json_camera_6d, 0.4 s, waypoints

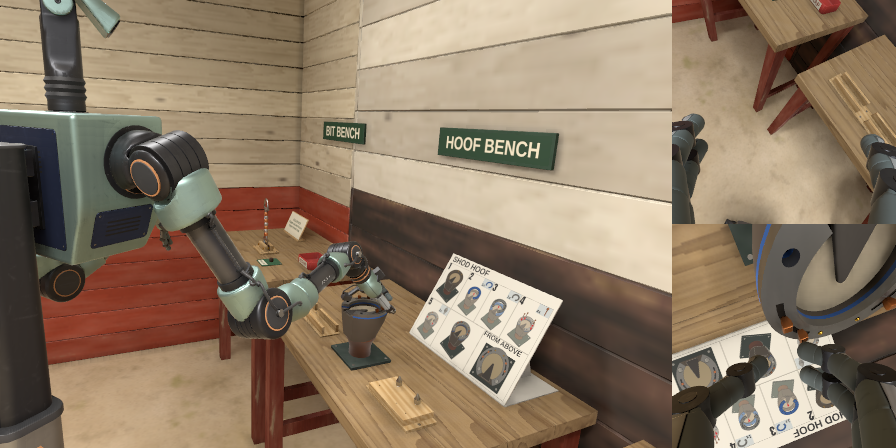R 146 224 1256, 53 62 58, -30 -50 81, 25, tips 0 -22 146, 12 19 146, -12 21 147. L -474 53 1441, 29 61 74, 95 -16 -25, 126, tips 0 75 145, 12 -74 147, -12 -74 147. Base. Camera 675, 4 -97 -22
{"right": {"position": [0.146, 0.224, 1.256], "rotation": [-0.792, 0.606, 0.078, -0.305, -0.502, 0.809], "gripper": 0.025, "thumb": [0.000, -0.022, 0.146], "index": [0.012, 0.019, 0.146], "middle": [-0.012, 0.021, 0.147]}, "left": {"position": [-0.474, 0.053, 1.441], "rotation": [0.039, -0.778, 0.628, 0.955, -0.156, -0.253], "gripper": 0.126, "thumb": [0.000, 0.075, 0.145], "index": [0.012, -0.074, 0.147], "middle": [-0.012, -0.074, 0.147]}, "base": [0.000, 0.000, 0.000]}

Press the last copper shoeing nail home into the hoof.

{"right": {"position": [0.148, 0.208, 1.242], "rotation": [-0.796, 0.604, -0.048, -0.366, -0.415, 0.833], "gripper": 0.028, "thumb": [0.000, -0.022, 0.146], "index": [0.012, 0.026, 0.149], "middle": [-0.012, 0.021, 0.147]}, "left": {"position": [-0.472, 0.055, 1.444], "rotation": [0.041, -0.775, 0.630, 0.955, -0.154, -0.252], "gripper": 0.126, "thumb": [0.000, 0.074, 0.146], "index": [0.012, -0.073, 0.146], "middle": [-0.012, -0.073, 0.147]}, "base": [0.000, 0.001, 0.000]}
